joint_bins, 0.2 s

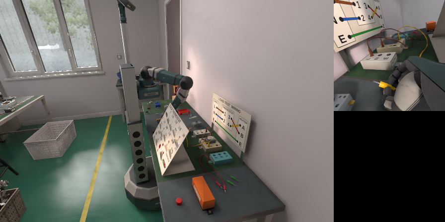R joints 47 93 125 -100 67, 331 -237 800, 81 -6 -58, -8 -100 0, 1, tips 18 34 106, 19 55 108, 6 45 62. Torso joints 782. Base. Camera -170 -1275 1491, 26 88 -40, 95 -30 -4

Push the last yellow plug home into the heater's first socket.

127 116 138 129 126 0 129 134 126 129 124 126 128 128 128 128 128 128 128
